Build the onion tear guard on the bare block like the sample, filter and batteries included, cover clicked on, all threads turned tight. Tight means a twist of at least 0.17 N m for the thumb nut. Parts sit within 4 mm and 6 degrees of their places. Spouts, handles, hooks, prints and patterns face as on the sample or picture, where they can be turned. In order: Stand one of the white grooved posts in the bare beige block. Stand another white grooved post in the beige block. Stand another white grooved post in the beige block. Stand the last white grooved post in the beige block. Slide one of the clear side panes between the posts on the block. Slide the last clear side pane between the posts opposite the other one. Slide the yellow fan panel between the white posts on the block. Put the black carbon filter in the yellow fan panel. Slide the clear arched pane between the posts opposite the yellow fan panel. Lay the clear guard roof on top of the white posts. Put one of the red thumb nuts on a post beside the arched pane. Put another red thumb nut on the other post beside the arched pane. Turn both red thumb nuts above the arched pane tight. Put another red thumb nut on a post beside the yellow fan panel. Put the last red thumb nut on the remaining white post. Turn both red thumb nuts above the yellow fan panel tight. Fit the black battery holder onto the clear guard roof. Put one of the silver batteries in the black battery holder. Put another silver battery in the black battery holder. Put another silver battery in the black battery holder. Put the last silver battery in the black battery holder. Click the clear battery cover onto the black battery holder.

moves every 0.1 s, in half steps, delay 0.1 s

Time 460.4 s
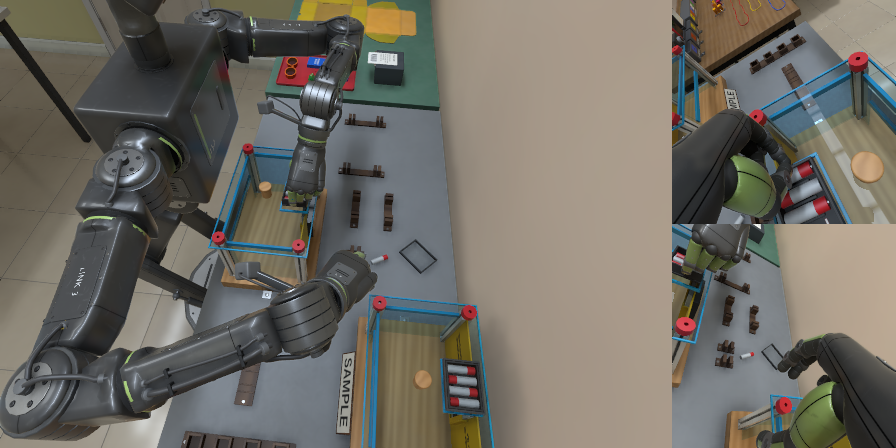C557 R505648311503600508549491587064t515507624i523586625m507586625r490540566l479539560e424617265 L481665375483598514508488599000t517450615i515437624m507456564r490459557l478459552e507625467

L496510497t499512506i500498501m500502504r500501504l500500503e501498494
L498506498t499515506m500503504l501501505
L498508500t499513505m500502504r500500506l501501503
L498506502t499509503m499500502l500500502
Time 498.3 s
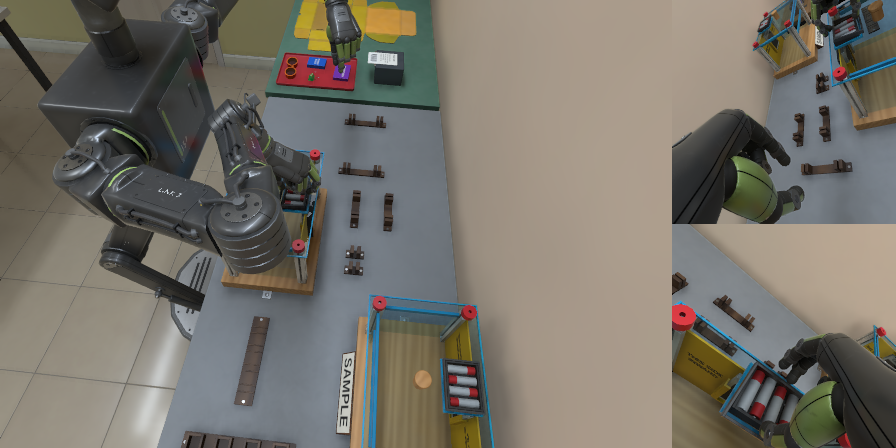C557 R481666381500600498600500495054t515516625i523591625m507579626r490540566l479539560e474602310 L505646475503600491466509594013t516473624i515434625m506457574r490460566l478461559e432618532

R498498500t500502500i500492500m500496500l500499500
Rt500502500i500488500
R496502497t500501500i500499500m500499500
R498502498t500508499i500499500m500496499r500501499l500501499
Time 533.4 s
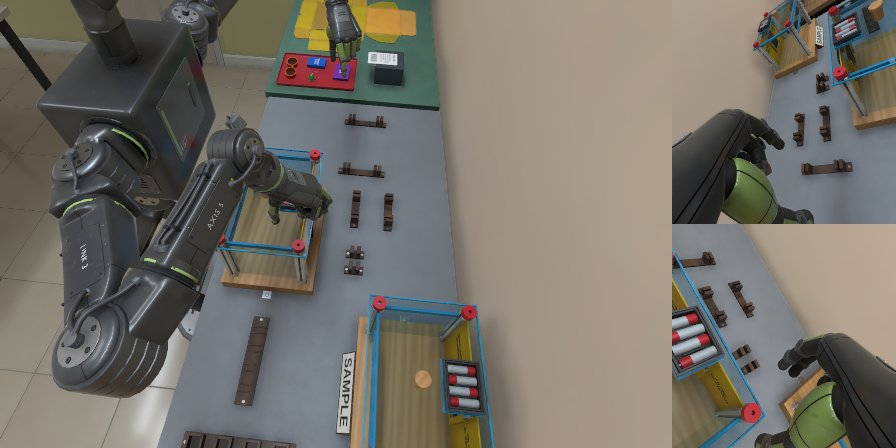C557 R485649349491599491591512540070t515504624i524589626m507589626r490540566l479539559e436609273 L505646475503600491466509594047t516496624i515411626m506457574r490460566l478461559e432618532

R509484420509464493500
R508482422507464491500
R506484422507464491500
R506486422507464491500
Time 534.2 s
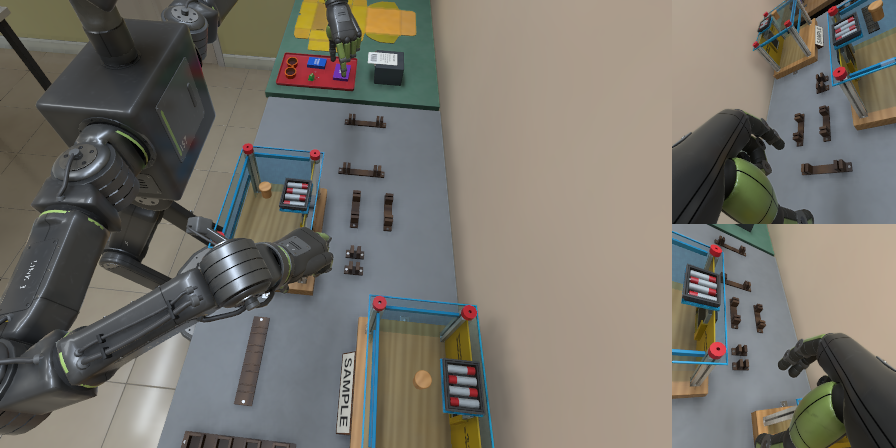C557 R489644317502600504559495581070t515504624i524589626m507589626r490540566l479539559e409616266 L505646475503600491466509594047t516496624i515411626m506457574r490460566l478461559e432618532

R501520478502488498500
R499514492500494500500
hold
hold
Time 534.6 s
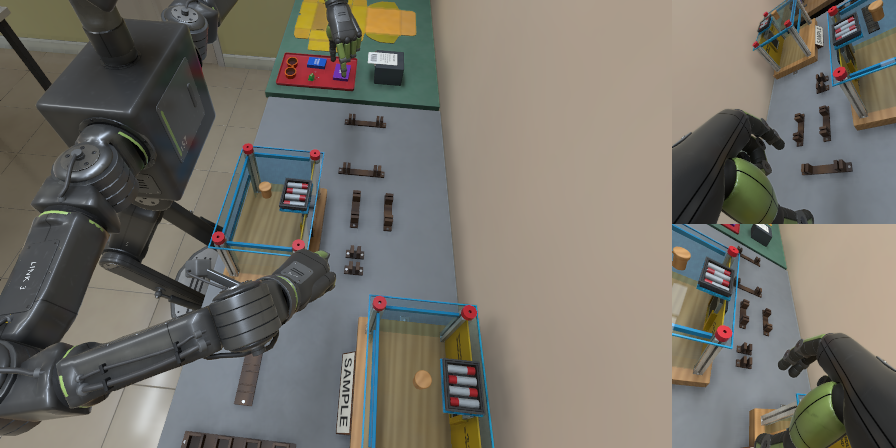C557 R489648311503600507550492586070t515504624i524589626m507589626r490540566l479539559e408616266 L505646475503600491466509594047t516496624i515411626m506457574r490460566l478461559e432618532

hold
hold
R498498502
R497498504
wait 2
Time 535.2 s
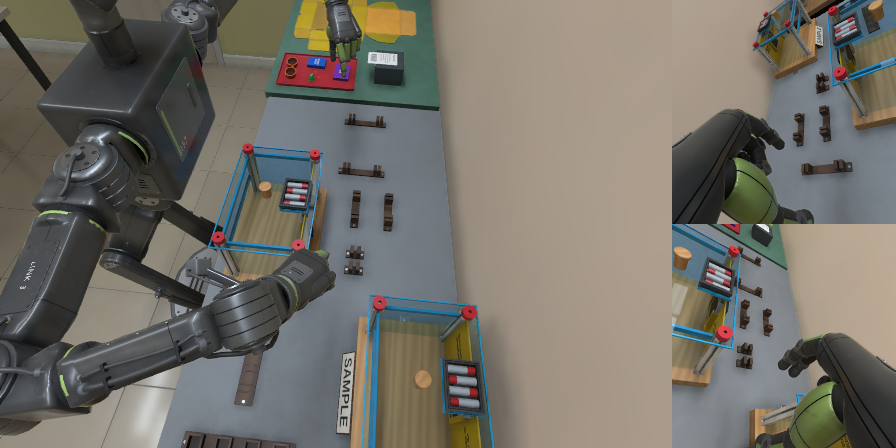C557 R489648311503600507550492586070t515504624i524589626m507589626r490540566l479539559e408616266 L505646475503600491466509594047t516496624i515411626m506457574r490460566l478461559e432618532

hold
hold
hold
hold
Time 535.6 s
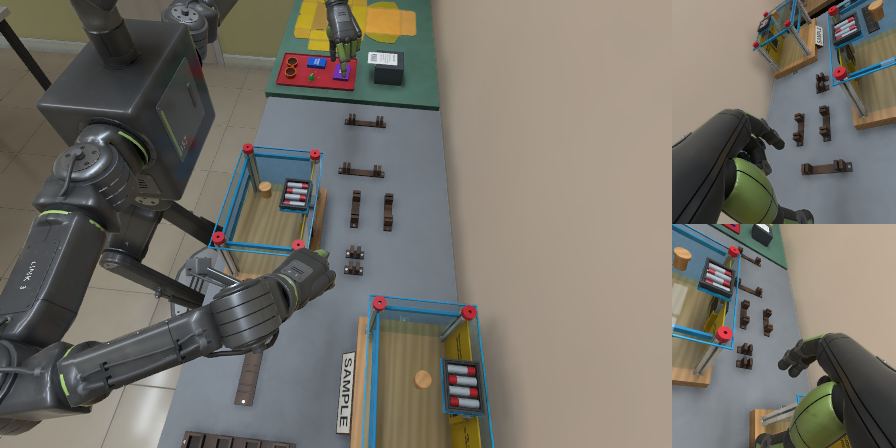C557 R489648311503600507550492586070t515504624i524589626m507589626r490540566l479539559e408616266 L505646475503600491466509594047t516496624i515411626m506457574r490460566l478461559e432618532

hold
hold
hold
hold
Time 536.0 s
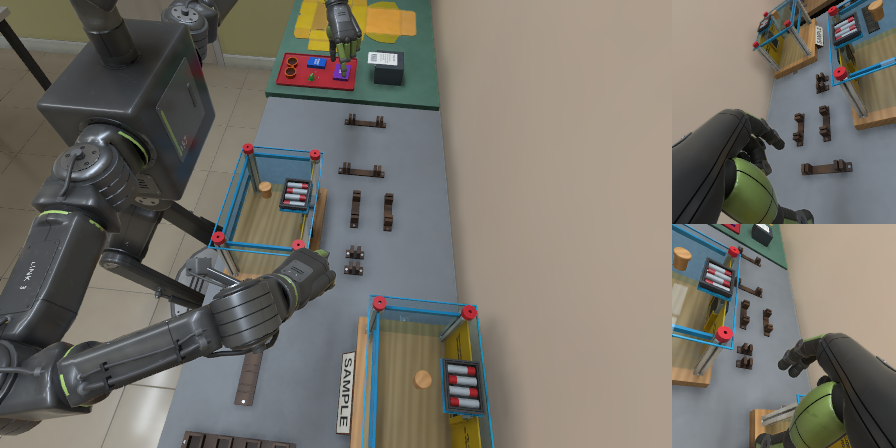C557 R489648311503600507550492586070t515504624i524589626m507589626r490540566l479539559e408616266 L505646475503600491466509594047t516496624i515411626m506457574r490460566l478461559e432618532

done
